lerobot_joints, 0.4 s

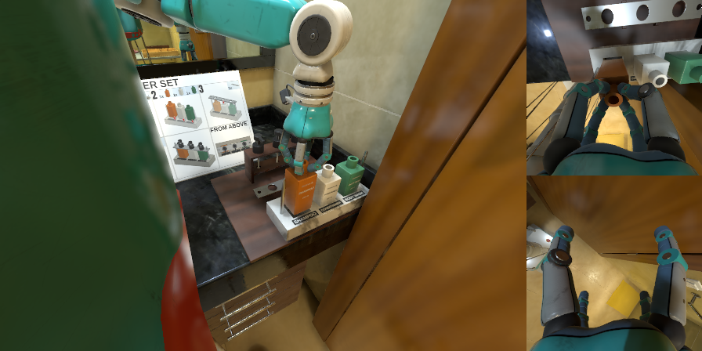R joints 85 140 -38 128 -52 87 -63, 236 -437 626, 56 -3 -83, -7 -100 -1, 126, tips 0 -73 123, 72 0 123, 0 72 123, -72 0 123. L joints 43 67 -61 120 68 -81 -84, 361 311 174, 2 2 -100, 81 58 2, 18, tips 0 15 123, 17 0 123, 0 -16 123, -15 0 123. Torso joints 600. Base. Head 58 38. Camera 121 73 407, 42 67 -62, 85 -53 0
{"right_j1.pos": 85.1, "right_j2.pos": 139.8, "right_j3.pos": -38.2, "right_j4.pos": 127.7, "right_j5.pos": -52.1, "right_j6.pos": 87.1, "right_j7.pos": -62.6, "right_grip.pos": 100, "right_thumb_x.pos": 0.0, "right_thumb_y.pos": -72.5, "right_thumb_z.pos": 123.2, "right_index_x.pos": 72.4, "right_index_y.pos": 0.0, "right_index_z.pos": 123.3, "right_middle_x.pos": 0.0, "right_middle_y.pos": 72.4, "right_middle_z.pos": 123.3, "right_ring_x.pos": -72.4, "right_ring_y.pos": 0.0, "right_ring_z.pos": 123.3, "left_j1.pos": 42.9, "left_j2.pos": 67.5, "left_j3.pos": -60.6, "left_j4.pos": 119.9, "left_j5.pos": 68.0, "left_j6.pos": -80.9, "left_j7.pos": -84.1, "left_grip.pos": 14, "left_thumb_x.pos": 0.0, "left_thumb_y.pos": 15.2, "left_thumb_z.pos": 123.0, "left_index_x.pos": 16.6, "left_index_y.pos": 0.0, "left_index_z.pos": 123.1, "left_middle_x.pos": 0.0, "left_middle_y.pos": -16.5, "left_middle_z.pos": 123.0, "left_ring_x.pos": -15.1, "left_ring_y.pos": 0.0, "left_ring_z.pos": 122.7, "t1.pos": 600.1, "forward.pos": 0.0, "left.pos": 0.0, "turn_left.pos": 0.0, "pan.pos": 58.0, "tilt.pos": 38.2}

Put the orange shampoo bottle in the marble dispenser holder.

{"right_j1.pos": 85.2, "right_j2.pos": 139.8, "right_j3.pos": -38.3, "right_j4.pos": 127.7, "right_j5.pos": -52.1, "right_j6.pos": 87.1, "right_j7.pos": -62.6, "right_grip.pos": 100, "right_thumb_x.pos": 0.0, "right_thumb_y.pos": -72.5, "right_thumb_z.pos": 123.2, "right_index_x.pos": 72.3, "right_index_y.pos": 0.0, "right_index_z.pos": 123.3, "right_middle_x.pos": 0.0, "right_middle_y.pos": 72.3, "right_middle_z.pos": 123.3, "right_ring_x.pos": -72.3, "right_ring_y.pos": 0.0, "right_ring_z.pos": 123.3, "left_j1.pos": 42.0, "left_j2.pos": 66.6, "left_j3.pos": -61.6, "left_j4.pos": 118.8, "left_j5.pos": 66.1, "left_j6.pos": -79.6, "left_j7.pos": -85.4, "left_grip.pos": 3, "left_thumb_x.pos": 0.0, "left_thumb_y.pos": 4.2, "left_thumb_z.pos": 117.4, "left_index_x.pos": 0.0, "left_index_y.pos": 0.0, "left_index_z.pos": 114.9, "left_middle_x.pos": 0.0, "left_middle_y.pos": -0.5, "left_middle_z.pos": 114.8, "left_ring_x.pos": -0.4, "left_ring_y.pos": 0.0, "left_ring_z.pos": 115.1, "t1.pos": 600.1, "forward.pos": 0.1, "left.pos": 0.0, "turn_left.pos": 0.0, "pan.pos": 58.0, "tilt.pos": 38.2}
